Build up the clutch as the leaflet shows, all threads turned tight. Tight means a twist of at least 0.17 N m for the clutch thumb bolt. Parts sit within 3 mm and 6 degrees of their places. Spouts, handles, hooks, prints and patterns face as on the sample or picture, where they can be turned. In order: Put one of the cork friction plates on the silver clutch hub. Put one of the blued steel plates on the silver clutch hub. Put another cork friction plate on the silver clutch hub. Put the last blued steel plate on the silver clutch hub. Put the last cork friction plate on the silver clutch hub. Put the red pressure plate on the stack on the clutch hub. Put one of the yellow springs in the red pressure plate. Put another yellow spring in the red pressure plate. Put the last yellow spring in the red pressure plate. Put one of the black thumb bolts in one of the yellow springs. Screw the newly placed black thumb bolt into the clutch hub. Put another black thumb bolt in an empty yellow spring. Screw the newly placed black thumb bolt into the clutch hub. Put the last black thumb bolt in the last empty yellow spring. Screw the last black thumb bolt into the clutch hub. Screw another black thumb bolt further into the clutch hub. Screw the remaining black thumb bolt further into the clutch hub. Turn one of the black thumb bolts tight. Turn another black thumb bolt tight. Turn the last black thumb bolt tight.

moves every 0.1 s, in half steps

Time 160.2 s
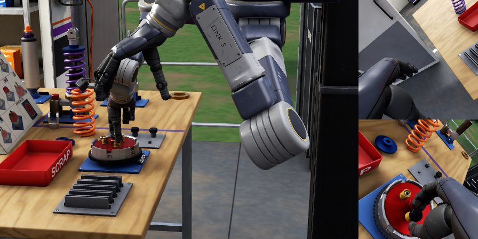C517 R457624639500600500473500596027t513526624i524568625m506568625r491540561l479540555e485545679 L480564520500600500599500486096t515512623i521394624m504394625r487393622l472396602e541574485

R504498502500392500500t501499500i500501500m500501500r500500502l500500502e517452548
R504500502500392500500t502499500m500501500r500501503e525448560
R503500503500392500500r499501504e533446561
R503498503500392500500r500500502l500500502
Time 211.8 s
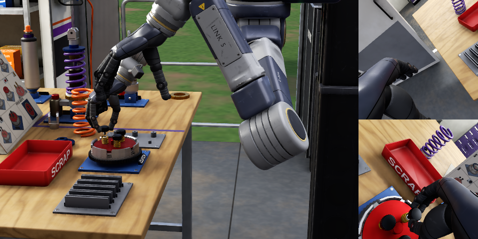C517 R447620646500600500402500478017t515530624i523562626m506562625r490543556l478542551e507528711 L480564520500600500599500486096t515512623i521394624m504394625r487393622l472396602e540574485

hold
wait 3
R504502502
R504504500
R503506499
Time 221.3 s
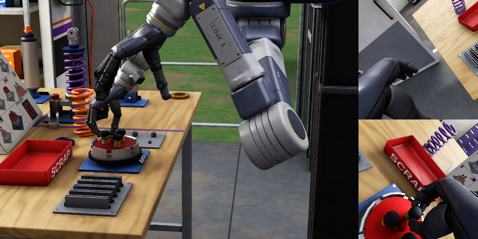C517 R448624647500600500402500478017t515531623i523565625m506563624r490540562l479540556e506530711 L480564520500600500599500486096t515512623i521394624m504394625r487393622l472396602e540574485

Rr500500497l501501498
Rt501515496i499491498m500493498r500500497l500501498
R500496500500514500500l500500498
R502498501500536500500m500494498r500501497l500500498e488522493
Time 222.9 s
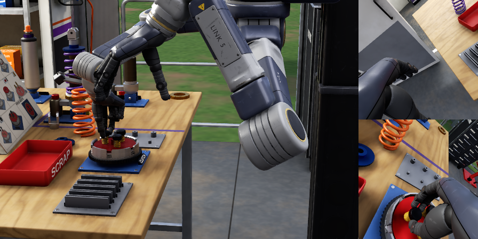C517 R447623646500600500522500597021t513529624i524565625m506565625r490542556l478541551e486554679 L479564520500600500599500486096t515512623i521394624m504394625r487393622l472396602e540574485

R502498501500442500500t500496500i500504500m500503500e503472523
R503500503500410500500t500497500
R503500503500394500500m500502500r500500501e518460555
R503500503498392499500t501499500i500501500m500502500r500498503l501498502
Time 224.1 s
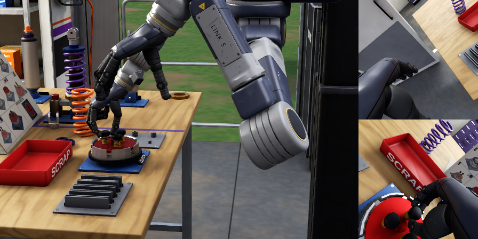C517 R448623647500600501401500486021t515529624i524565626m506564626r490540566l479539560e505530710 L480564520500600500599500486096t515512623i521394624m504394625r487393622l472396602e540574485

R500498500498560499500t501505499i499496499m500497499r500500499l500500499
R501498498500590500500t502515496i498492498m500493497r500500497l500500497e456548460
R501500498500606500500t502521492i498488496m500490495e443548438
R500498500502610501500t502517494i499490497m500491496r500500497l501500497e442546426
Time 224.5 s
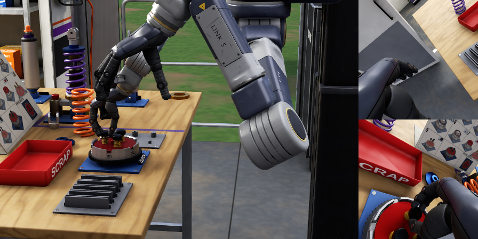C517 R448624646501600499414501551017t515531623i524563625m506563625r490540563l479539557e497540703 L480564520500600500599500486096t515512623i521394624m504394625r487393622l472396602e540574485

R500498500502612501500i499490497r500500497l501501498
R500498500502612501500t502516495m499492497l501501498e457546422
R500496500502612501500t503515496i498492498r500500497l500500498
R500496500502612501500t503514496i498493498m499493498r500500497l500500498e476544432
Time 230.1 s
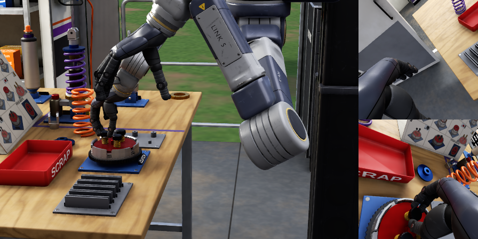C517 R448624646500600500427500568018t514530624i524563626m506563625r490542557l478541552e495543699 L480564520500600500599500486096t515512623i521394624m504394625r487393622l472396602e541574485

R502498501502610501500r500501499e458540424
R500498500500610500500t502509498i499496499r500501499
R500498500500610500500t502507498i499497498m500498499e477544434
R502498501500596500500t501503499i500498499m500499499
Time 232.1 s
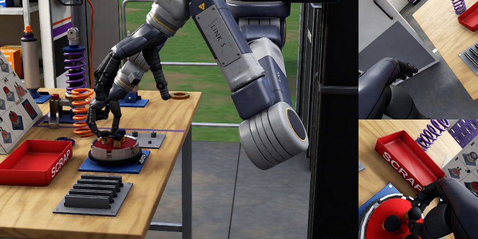C517 R448624646501600500400501496022t515529624i524565625m506566625r490541566l478539559e505532710 L480564520500600500599500486096t515512623i521394624m504394625r487393622l472396602e540574485

R501500498499590502500t502515495i499493497m500494497r500500497l501500497e455552458
R501498498501606503500t501513496i499494498m500495498
R500498500502610501500t502513496i499493498m500495498r500500497e442546426
R500498500500610500500t503516495i499492498m500494498r500500497l500500498
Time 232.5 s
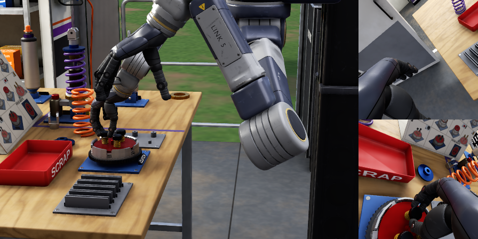C517 R448624646500600499426501567017t514531623i524563625m506563624r490540562l479539556e494543699 L480564520500600500599500486096t515512623i521394624m504394625r487393622l472396602e540574485

R499496502502612501500t504519493i498491497m500493497l500500498e458548422
R499496502502612501500t504521493i498490497m500492497r500500497l500501498
R499496502502612501500t505522492r500500497l501501498e474536431
R499496502500598500500t502511496i499495498m500496498r500500499l500500499
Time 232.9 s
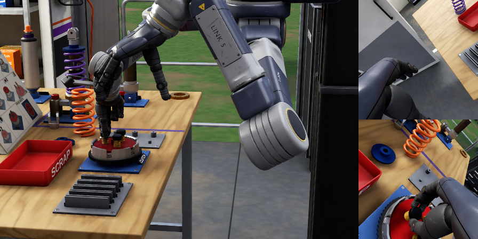C517 R448624646500600500500500600017t514532623i524563625m506563624r491540559l479540554e487553684 L480564520500600500599500486096t515512623i521394624m504394625r487393622l472396602e540574485

R501496503500576500500t500499500i501500500m499500500r500500502l500499501
R501496503t500498500i500501500m500501500r500500502
R501498503500486500500t500497500i500503500m500503500
R502498501500442500500e503478523
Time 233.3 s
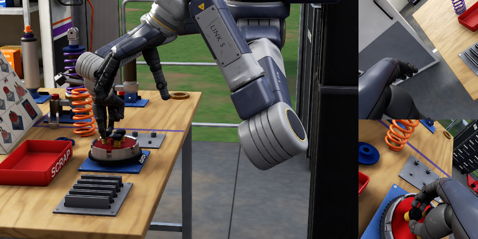C517 R447624646500600500511500599022t514528623i524565625m506565624r491540561l479539555e486556680 L480564520500600500599500486096t515512623i521394624m504394625r487393622l472396602e540574485

R504498502500412500500
R503498503500396500500t500499500i500501500r500500501l500500501e518458557
R503500503500392500500t501499500i500501500r500500502l500500502
R504500502500392500500t501498501m500501501e536458571
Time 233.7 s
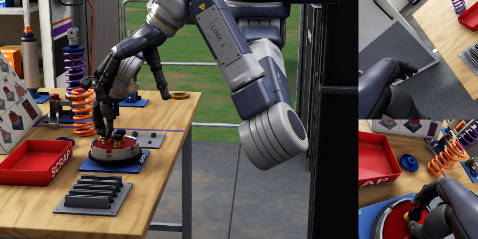C517 R448624646500600500438500578025t514527623i524567625m506567624r491540562l478539556e490547692 L480564520500600500599500486096t515512623i521394624m504394625r487393622l472396602e540574485

R504500502498392499500r500500502l500500502e545452575
R501500503498392499500i500501501m500501501r500500502
R501500503498390499500t501499500m500501500l500500502e560454570
R501498503500402500500t501505500i500496500m500496500r499500502l501500502e550450551
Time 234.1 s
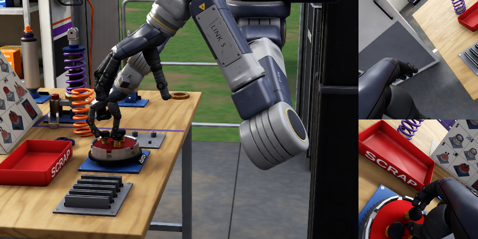C517 R448624646501600501400501507027t515526624i524568626m506568625r491540564l478539558e501537707 L480564520500600500599500486096t515512623i521394624m504394625r487393622l472396602e540574485

R501496503499426502500t501503500i500498500m500499500e532456526
Rt501512497i499494498m500494498r500500499l500500499
R500498500497516501500t500501500i500498500m500499500r500500501l500500501
R500500500498558499500t501511497i499493498m500494498r500500499l500500499e477540482
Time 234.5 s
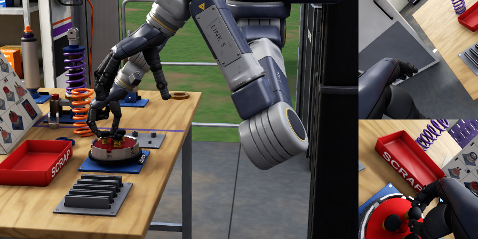C517 R448624647500600500400500496020t514530624i524565625m506565625r490540565l479539559e505533711 L480564520500600500599500486096t515512623i521394624m504394625r487393622l472396602e540574485

R501498498500590500500t503522493i498488497m499490497r500500497l501500498e454550459
R500498500500606500500t504528489i498486495m499488495r500500497e443552438
R498498499501610503500t504525490i498487496m499490496r500500497l501501497e442546426
R500498500502612501500t504523491r500500497
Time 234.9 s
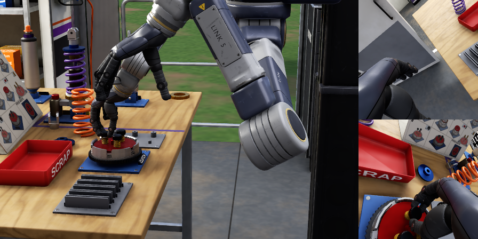C517 R448624646500600499426500567016t514532623i524563625m505562624r490540562l479540556e495544699 L480564520500600500599500486096t515512623i521394624m504394625r487393622l472396602e540574484

R499498502502612501500t504520493i498490497m500492497l500500498e458550422
R499498502502612501500t504517495i499491498m501493498r500500497l500500498
R499498502502612501500t504515496i499493498m501495498l500500498e476540432
R499498502500598500500t502508498i499496499m500497499r500500499l500500499
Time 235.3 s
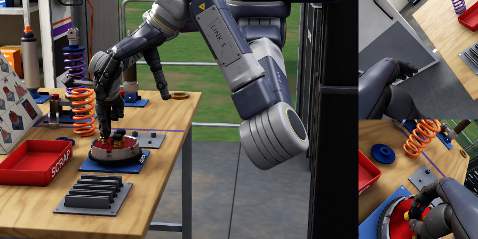C517 R448624646500600500500500600017t513531624i524563625m506563625r490540559l479540554e488554684 L480564520500600500599500486096t515512623i521394624m504394625r487393622l472396602e540574485

R499498502500576500500t500501500i499500500m499500500r500500501l500500501e487514458
Rt500499500i500502500m499501500e489488478
R502498501500488500500t501498500i500503500m499502500
R504498502500444500500t501497499i500504499m500503499e503474523
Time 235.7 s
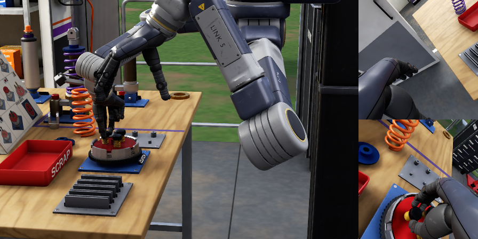C517 R448624646500600500512500599021t513529624i524566625m505565625r490540560l478540555e486554679 L479564520500600500599500486096t515512623i521394624m504394625r487393622l472396602e540574485

R503498503500412500500i500503500
R503500503500396500500i500501500e518456557
R504500502500390500500t501498500m500501500r500500502l500500502e528464568
R504498502500390500500t501498501i500501500m501501501r500501503l501499502
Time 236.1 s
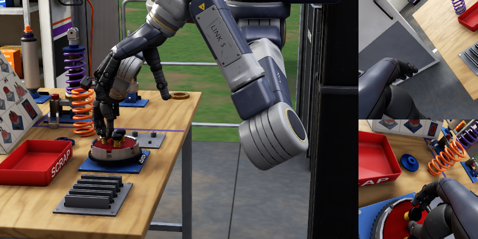C517 R448624646500600500437500578026t514526623i524568625m505567624r490540561l478540556e490546691 L480564520500600500599500486096t515512623i521394624m504394625r487393622l472396602e540574485

R502498501498392499500i500501500m501502501r500501503l501499504e548464578
R503500503498392499500r500501503e554452574
R503500503498392499500r500500502
R501500503500404500500t501505500i500496500m500496500r500499502l500500501e551454554
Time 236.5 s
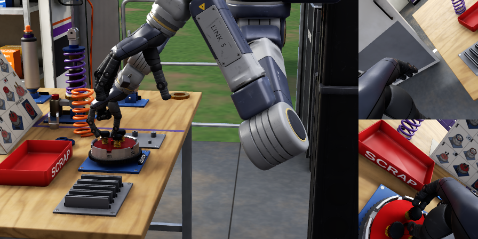C517 R448624646501600500400501508028t514525624i524569625m506569625r490541565l479539559e501537707 L480564520500600500599500486096t515512623i521394624m504394625r487393622l472396602e540574485

R499498502499426502500
R499498502497454501500i500495500m500496500
R499498502498480499500i500499500m500500499
Rt501512496i499495498m500496498r500501498l500501498
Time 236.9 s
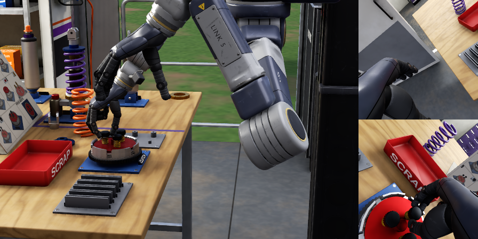C517 R448624647500600500403500478021t515529624i524565626m506565624r490540565l479539559e506530711 L480564520500600500599500486096t515512623i521394624m504394625r487393622l472396602e540574485

Rt501514496i499494498m500495498r500500497l501500497
Rt501510497i499495498m500497499
Rt501511497i499494499m500496499r500500497l501501497
Rt501514496i499493498m500494498r500500497l500500498
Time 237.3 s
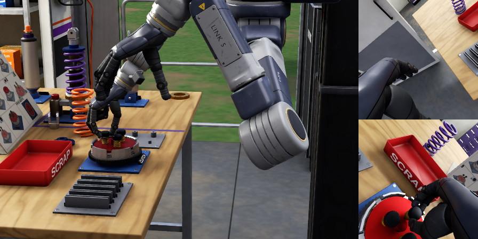C517 R448624647500600500402500478018t515531624i524565625m506564624r491540562l479540556e506530711 L480564520500600500599500486096t515512623i521394624m504394625r487393622l472396602e540574485

R498498499t502515495i499492498l500500498
Rt502517495i499491498m499493498r499500497l500500498
Rl500501498
Rt502518494m499493498r500501497l500501498
R500498500r500501498l500501498
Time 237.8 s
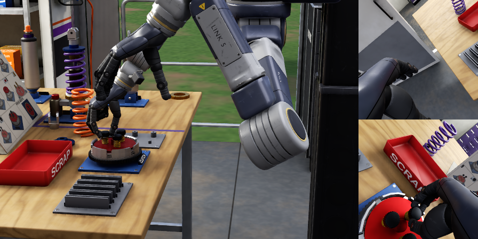C517 R448624646500600500402500478017t515531624i524563625m506562624r490540558l479540553e506530711 L480564520500600500599500486096t515512623i521394624m504394625r487393622l472396602e540574485

R500498500500504500500t502516495i499493498m500495498
R500498500500524500500t501513496i499494498m501496498r500501499l500501499e492514494
R500498500499548502500t501512497i499495499m501497499l500501499
R501498498499576502500t501511497i499496499r500501499e466546471
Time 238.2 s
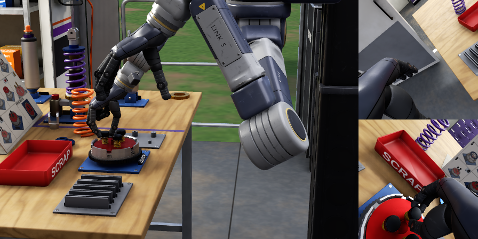C517 R448624646500600500400500496017t514530624i524563625m506562624r490541557l478541551e505534710 L480564520500600500599500486096t515512623i521394624m504394625r487393622l472396602e540574485

R501498498500600500500t502510497m500498499r499502499e445546445
R499498497502610501500i499497499
R498498499502610501500t503509498e445550423
R500498500502610501500t504509498i499498499
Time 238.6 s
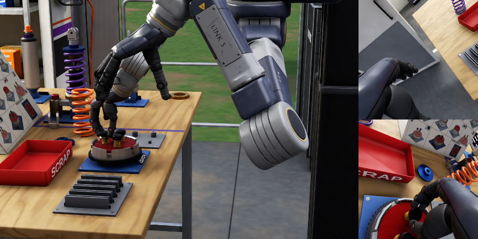C517 R448624646500600499426501568018t513530624i524563625m506563624r490543556l478542551e493545697 L480564520500600500599500486096t515512623i521394624m504394625r487393622l472396602e540574485

R498496499502612501500t504512497i499497499e461544421
R500498500502612501500t505513497m500497499
R500498500502608501500t504510498e479536435
R500498500502588501500t501503500i500499500m500499500
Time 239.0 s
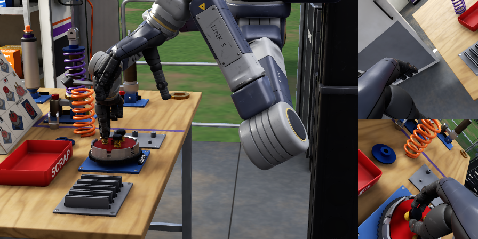C517 R448624646500600500500500600018t514531624i523563625m506564625r490543556l478542551e487554682 L480564520500600500599500486096t515512623i521394624m504394625r487393622l472396602e540574485

R500498500500560500500t499498500i500501500m500500499
R502498501500512500500t500497500i500502500m500501500
R502498501500464500500t500496500i500503500m500502500e502486516
R501498503499426502500t500496500m500502500
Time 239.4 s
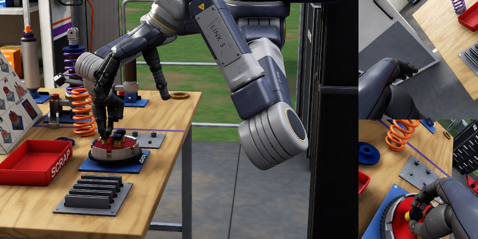C517 R447624646500600500511500599023t513528624i524566625m506566625r490543556l478542551e486555680 L479564520500600500599500486096t515512623i521394624m504394625r487393622l472396602e540574485

R503498503500402500500i500502500e515464554
R504498502500392500500
R504500502500392500500t501499500i500501500r500498504l500498504e530456569
R503500503500392500500t502500500i500501500m500501500r500499504l500499503e539452572
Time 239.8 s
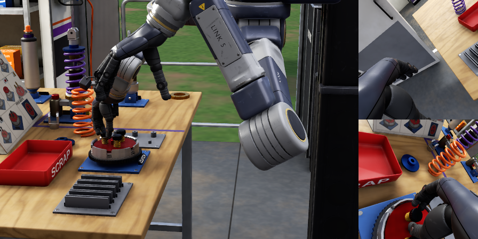C517 R447624646500600500438500578027t513525624i524568625m506567625r490542556l478541551e491547693 L480564520500600500599500486096t515512623i521394624m504394625r487393622l472396602e540574485

R503500503498390499500r500498507l501498506e549452574
R504500502498390499500r500500504
R504500502500396500500t501504500i500496500m500497501r500499506l501499505e554454559
R503498503500416500500t501505500i500495500m500496501
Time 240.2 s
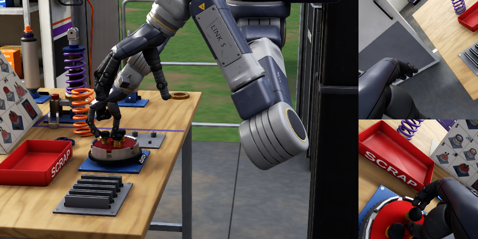C517 R448624646500600501400500507027t515526624i524568625m506568625r490541563l479539558e503536708 L480564520500600500599500486096t515512623i521394624m504394625r487393622l472396602e540574485

R499498502497442501500m500496500
R497498501497490501500t500503499m500498499
R500498500500538500500t501510497i499495498m500496498r500500498l500500498e488522493
R500498500500576500500t501512497r500500497l501500497e462540465
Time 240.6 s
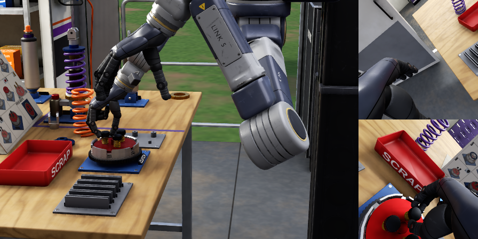C517 R448624646500600500400500496019t515529624i524564625m506564625r490540566l479539559e505535710 L480564520500600500599500486096t515512623i521394624m504394625r487393622l472396602e540574485

R498498499499600502500t501510498e447546446
R498498499499610502500t502512497i499495499m499496499r500500497l501501497
R498498499502612501500t503515496i499494499m499495498r500500497e445550423
R498498499502610501500t504516495m500494498l500500498
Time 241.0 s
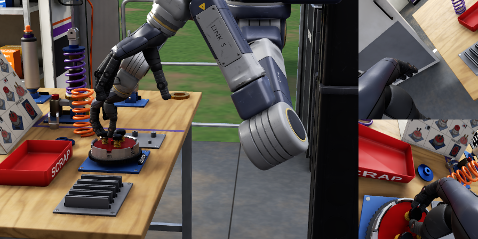C517 R448624646500600499427501568018t513530624i523563625m506563624r490540562l479540555e494546697 L480564520500600500599500486096t515512623i521394624m504394625r487393622l472396602e540574484

R500498500502610501500t504519494i499492498m500492497r500500497l500500498e464546425
R500498500500612500500t505518494l500500498
R499498502500608500500t504513496i499494498m500494498e477534434
R500498500502588501500t501504499i500498499m500498499r500500501l500500501
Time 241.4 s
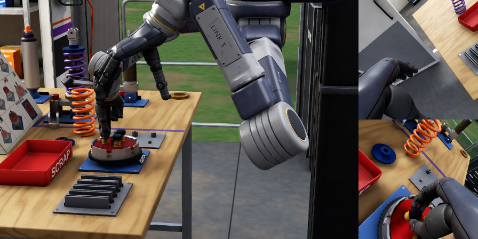C517 R448624646500600499500501600017t513531624i524563625m506563625r490540559l479540553e487555682 L480564520500600500599500486096t515512623i521394624m504394625r487393622l472396602e540574485

R500498500502560501500t500499500i500501500m500501500
R500498500500512500500t500497500i500502500m500502500
R501498503498464499500t500496500i499503500m500503500
R501498503497426501500i499503500e508472538
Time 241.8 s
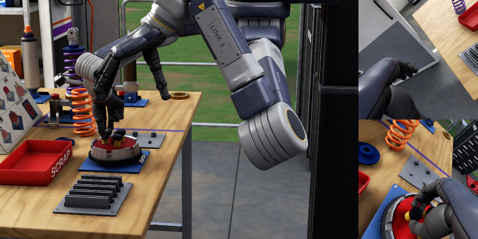C517 R447624646501600500511500599022t513528624i524565625m506566625r490540560l478540554e487557680 L479564520500600500599500486096t515512623i521394624m504394625r487393622l472396602e540574485

R502498501499402502500t500498500i500502500
R504500502500392500500t501499500i500502500m500501500r500500501l501500501e522458563
R504500502501392498500t502499500m500501500r500500502l501499502
R503498503500392500500t502499501i500501500m500501500l501499504e542454578
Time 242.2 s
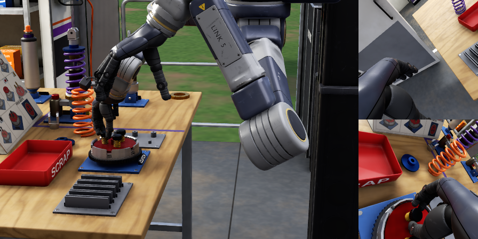C517 R447624646500600500438500578026t513526624i523568625m506568625r490540561l479540555e492548694 L480564520500600500599500486096t515512623i521394624m504394625r487393622l472396602e540574485

R503500503498390499500t501499501m500501500r500500502e551452577
R504500502498390499500r500500502l500500503e558452574
R504498502500396500500t501504500i500496500m500496500r500500503e557454562
R501498503500416500500t501505500e542452541
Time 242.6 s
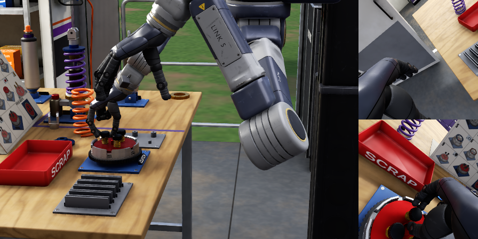C517 R448624646501600501400500507027t515526625i523568625m506568625r490540564l479539559e503537709 L480564520500600500599500486096t515512623i521394624m504394625r487393622l472396602e540574484

R499498502497442501500i500496500m500496500r500500502
R499498502497490501500t501507498i500498499m500498499r500500501
R500498500500538500500t501516495i499493498m500494498r500501498l500501498e487528490
R499498497500576500500t502523492i499490497m499491496r500500497l501500497e465544470
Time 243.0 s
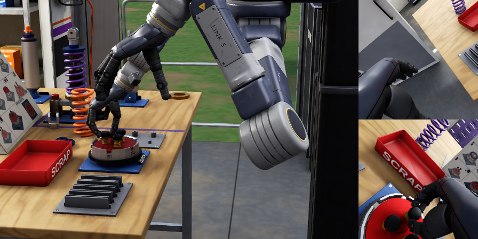C517 R448624646501600500400501496019t515530624i523564625m506564624r490540566l479539559e505536711 L480564520500600500599500486096t515512623i521394624m504394625r487393622l472396602e540574485

R499498497499600502500e447548446
R498496499499610502500i499490497r500500497l501501498
R498496499501612503500t505520494m500493498r500500497l501500498e444548421
R498496499502612501500t505518494i498492498m501494498l500500498
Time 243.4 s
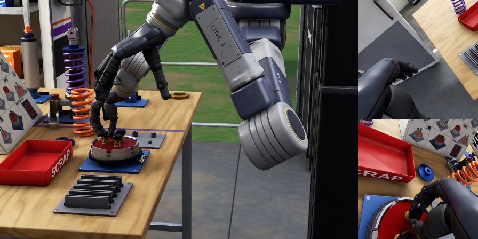C517 R448624646500600499426501567016t513531624i524563625m505562624r490540562l479540556e494547698 L480564520500600500599500486096t515512623i521394624m504394625r487393622l472396602e540574484

R497496501502612501500t506517495i499493498m501495498r500500497l500500498e463548422
R497496501502612501500t506514496i499495499m500496499l500500498e470540425
R497496501502608501500t504510498i499497499m500498499
R497496501502590501500t501503500i499499500m500499500r500500501l500500501
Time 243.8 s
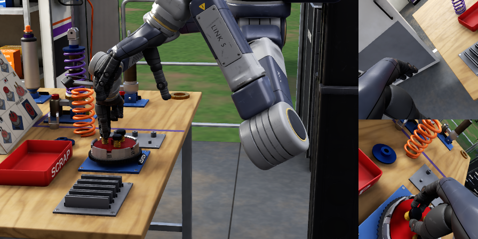C517 R448624646500600500499500600017t513531624i524563625m506563625r490540559l479540553e488556682 L480564520500600500599500486096t515512623i521394624m504394625r487393622l472396602e540574485

R499498502500562500500t499499500i500501500m500500499e490504468
R502498501499512502500t499497500i500502500m500501500e490476492
R502498501499464502500t500497500i500503500m500502500
R504498502500426500500t500496500i500504500m500502500e507470535
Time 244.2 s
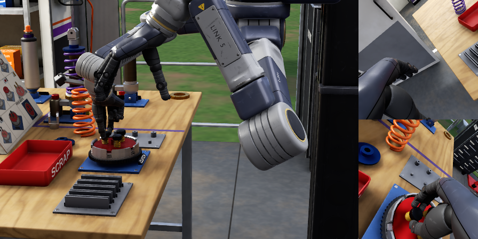C517 R447624646500600500511500599022t512528624i524565625m506566625r490540560l479540555e486554680 L480564520500600500599500486096t515512623i521394624m504394625r487393622l472396602e540574485

R503498503500402500500i500502500
R503500503500394500500e522460561
R504500502500392500500t502499500m500501500r500500502l500500502
R504498502500390500500t502499500i500501500m500501500
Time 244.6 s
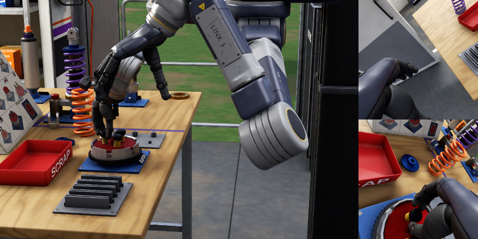C517 R447624646500600500438500578027t512526624i524568625m506567625r490540561l479540555e491546693 L480564520500600500599500486096t515512623i521394624m504394625r487393622l472396602e540574485

R504498502500392500500t502499500m500501500
R502500501498392499500m500501500r500500502l500500502e558460574
R501500503498394499500t501505500i500496500m500496500r500500504l501499503e556450560
R501498503500414500500
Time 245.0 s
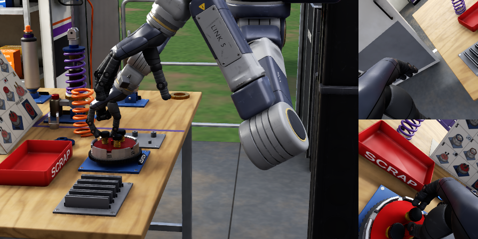C517 R448624646500600500400500507027t514525624i524568625m506568625r491540564l478539558e503537709 L480564520500600500599500486096t515512623i521394624m504394625r487393622l472396602e540574485

R501496503499440502500t501505500i500495500m500496500
R499498502497468501500t501507498i500497499m500497499r499500500
Rt502516495i499492498m500493497r500500497l500500498
R500498500t502524491i498489496m500490495
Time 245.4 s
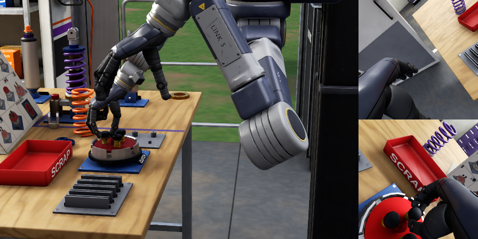C517 R448624646500600500402500478019t515530624i524564625m506563624r490540565l479539559e507532712 L480564520500600500599500486096t515512623i521394624m504394625r487393622l472396602e540574485

Rt502522493m500492497r500500497l501500497
R500498500500504500500t502521493r500500497l501501497
R500498500500524500500t502520493i499490497r500500497e492514494
R500498500500548500500t502518494i499491498r500500497l500500498
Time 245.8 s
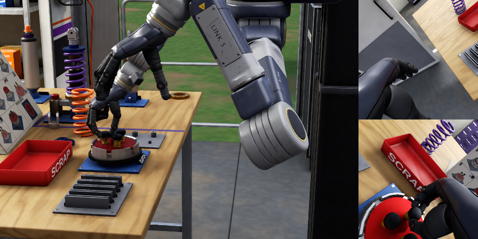C517 R448624646500600500401500486017t514531624i523563625m506562624r490540561l479540555e506534711 L480564520500600500599500486096t515512623i521394624m504394625r487393622l472396602e540574485

R500498500500576500500t503517495i499492498m500494498r500500497l500500498e464540468
R499498497500598500500t503515495i499493498m500495498l500500498
R499498497502610501500t503513496i499494498m500496499r500501498l500501498e440550430
R498498499502612501500t503512497i499496499m500497499r499501498l500501498
